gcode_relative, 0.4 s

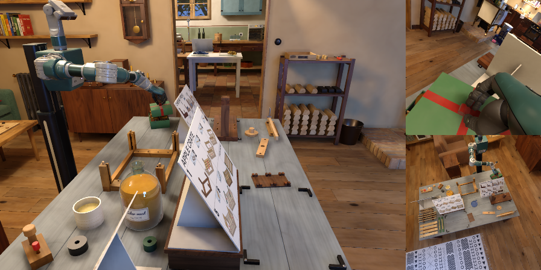R 542 173 157, 2 23 -97, 94 33 9, 11, tips 15 32 124, 23 58 125, 6 58 125, -10 43 56, -22 42 51. Base. Camera 979 -1475 656, -9 91 -40, 100 9 -1

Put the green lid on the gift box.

G91 G1 X-26.4 Y24.1 Z-2.4 A-0.1 B-0.8 C0.8 S0.0
